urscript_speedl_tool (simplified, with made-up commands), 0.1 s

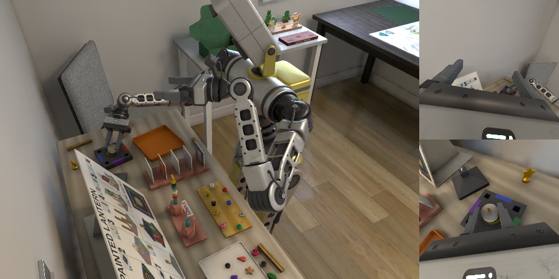R -427 945 1101, -21 58 -79, -97 0 26, 36. L -126 490 817, -98 7 21, 22 19 96, 110. Base. Camera 1003, -1 64 77, 100 1 0

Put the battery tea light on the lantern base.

right: speedl(in_tool([-0.018, 0.004, 0.027, 0.00, 0.00, 0.00]), a=5)
right: rq_move(178)
left: speedl(in_tool([0.000, 0.000, 0.000, 0.00, 0.00, 0.00]), a=5)
left: rq_move(0)
set_base([0.000, 0.000, 0.00])
